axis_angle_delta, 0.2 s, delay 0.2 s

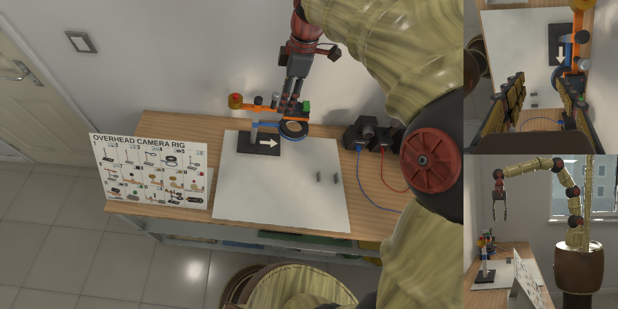R 556 247 1233, 1 1 -100, 96 26 1, 54. Camera 39 219 1733, 48 19 -86, 36 -93 0

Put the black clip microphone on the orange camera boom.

position: -0.4 -0.2 0.1; rotation: -0.42 0.91 0.02 0.4
